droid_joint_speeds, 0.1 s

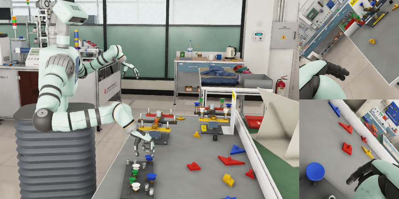R joints -9 55 13 110 64 -74 45, 394 -494 870, 0 0 -100, 97 -25 0, 28, tips 13 11 105, 13 67 105, 5 36 62. L joints 5 63 24 122 102 -105 45, 400 411 1038, 0 0 -100, -98 17 0, 81, tips 13 10 103, 18 -89 104, 3 -90 105. Torso joints 274. Base. Camera 252 -1683 1382, 13 96 -23, 99 -13 1

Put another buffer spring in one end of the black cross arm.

[0.00, 0.00, 0.00, -0.01, 0.01, 0.01, -0.01, 0.65, 0.000, 0.000, 0.000, 0.000, 0.000, 0.000, 0.000, 0.000, 0.000, 0.00, 0.00, 0.00, 0.00, 0.00, 0.00, 0.00, 0.00, 0.000, 0.000, 0.000, 0.000, 0.000, 0.000, 0.000, 0.000, 0.000, 0.000, 0.000, 0.000, 0.00]
